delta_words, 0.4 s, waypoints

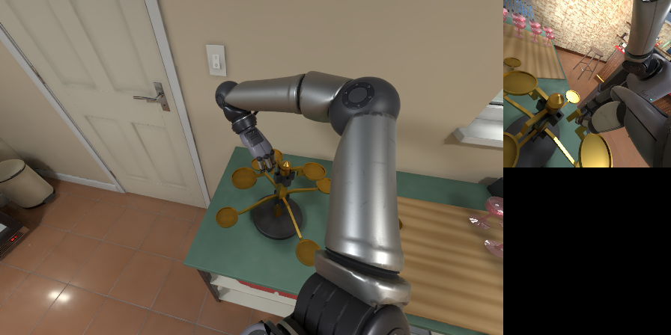R 47 385 382, 27 96 7, 43 -5 -90, 2, tips 12 31 104, 15 47 105, 4 45 106, -11 41 102. Base. Head -37 46. Camera 695, 0 72 69, 100 0 0

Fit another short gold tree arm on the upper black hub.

R right 21 down 7 away 3 tipaway 7 ccw 8 tipleft 1 close 2t495527486i502482492m500493496r502493496 B500500500
